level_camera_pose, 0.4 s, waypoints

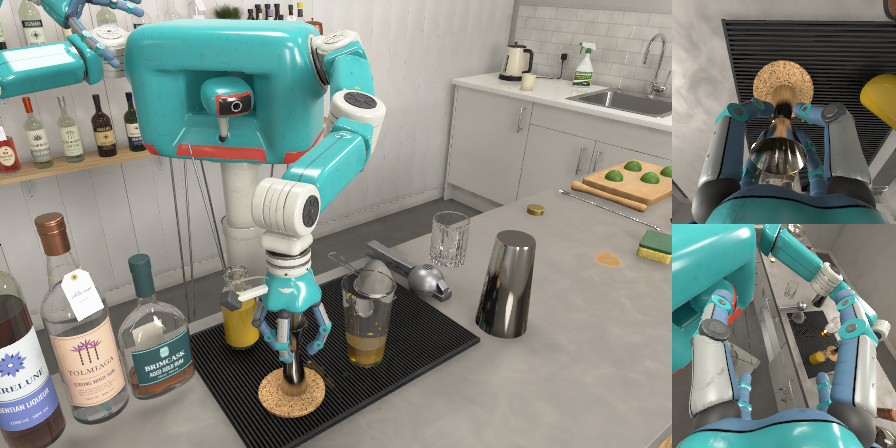R -371 97 936, 84 52 14, -9 38 -92, 126, tips 0 -73 123, 72 0 123, 0 72 123, -72 0 123. L -63 481 571, 0 100 -5, -99 0 15, 37, tips 0 23 123, 23 0 123, 0 -27 124, -22 0 122. Camera 577, 0 45 89, 100 0 0
R407524484584552514491538408126t500500500i500500500m500500500r500500500 L484620393500600495401500515037t500500500i500500500m500500500r500500500

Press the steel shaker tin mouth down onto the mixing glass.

L484620393500600495401501515112t500539500i539500500m500463500r460500501
